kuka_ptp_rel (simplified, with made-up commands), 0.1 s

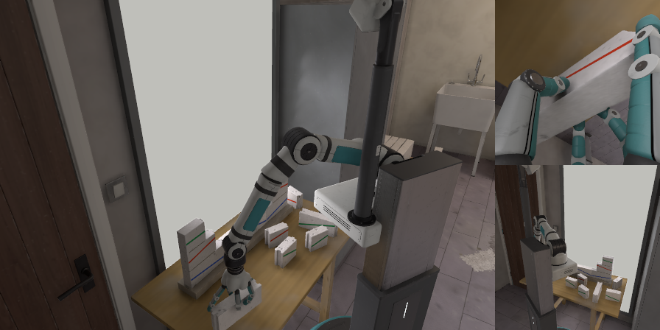R joints -85 63 86 0 30 -112, 112 574 126, 0 0 -100, -96 -29 0, 45, tips 0 -30 146, 101 -34 139, 16 26 146, -16 26 146, -100 -34 139. Torso joints 836. Base. Camera -742 904 1141, 81 -37 -45, -43 -90 -3

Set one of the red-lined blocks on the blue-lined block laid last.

PTP_REL {A1 0.25, A2 -3.96, A3 1.97, A4 0.01, A5 1.94, A6 0.99}
GRIP(30.7)
SET_middle({middle_x 1.0, middle_y -1.2, middle_z -0.7})
SET_ring({ring_x -1.2, ring_y -0.6, ring_z 0.1})
SET_little({little_x 1.7, little_y 0.5, little_z 1.1})
